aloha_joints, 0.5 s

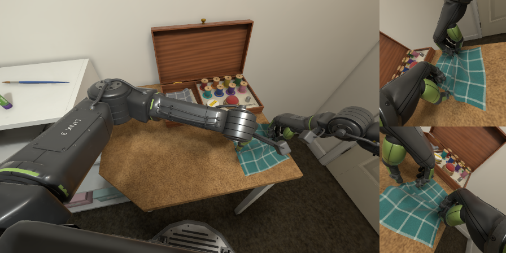R joints 74 68 -89 111 -105 41 -166, 468 -235 26, -2 9 -100, 83 55 3, 0, tips 16 42 122, 22 55 125, 4 55 125, -12 51 122, -27 52 110. L joints 79 6 -93 103 42 -77 76, 423 -121 36, 0 0 -100, -90 44 0, 30, tips 15 -24 125, 21 -69 126, 4 -69 126, -13 -70 122, -27 -71 110. Torso joints 331. Base. Head 9 52. Camera 97 9 513, 61 9 -79, 15 -99 0
[1.371, 0.107, -1.627, 1.795, 0.732, -1.350, 1.328, 0.31, 0.015, -0.024, 0.125, 0.021, -0.069, 0.126, 0.004, -0.069, 0.126, -0.013, -0.070, 0.122, -0.027, -0.071, 0.110, 1.299, 1.191, -1.553, 1.945, -1.827, 0.710, -2.893, 0.00, 0.016, 0.042, 0.122, 0.022, 0.055, 0.125, 0.004, 0.055, 0.125, -0.012, 0.051, 0.122, -0.027, 0.052, 0.110, 0.331, 0.000, 0.000, 0.000, 0.151, 0.901]

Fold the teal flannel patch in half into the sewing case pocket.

[1.371, 0.107, -1.627, 1.795, 0.732, -1.350, 1.328, 0.31, 0.015, -0.024, 0.125, 0.021, -0.069, 0.126, 0.004, -0.070, 0.126, -0.013, -0.070, 0.122, -0.027, -0.071, 0.110, 1.303, 1.219, -1.522, 1.912, -1.633, 0.699, -2.993, 0.00, 0.018, 0.062, 0.113, 0.020, 0.042, 0.119, 0.004, 0.049, 0.122, -0.012, 0.050, 0.122, -0.027, 0.052, 0.110, 0.331, 0.000, 0.000, 0.000, 0.151, 0.901]
